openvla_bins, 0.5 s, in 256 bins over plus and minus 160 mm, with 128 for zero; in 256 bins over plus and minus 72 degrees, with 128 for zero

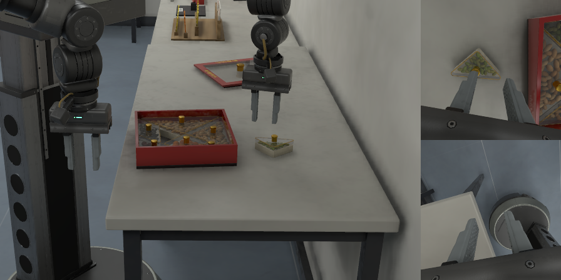R -250 45 1331, -2 92 40, -100 -3 2, 38. L 131 -56 1621, -2 91 40, -97 -12 22, 38. Base. Camera 691, 2 -92 -40

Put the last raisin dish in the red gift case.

128 128 128 128 128 128 88 144 129 131 128 128 128 87 128 128 128
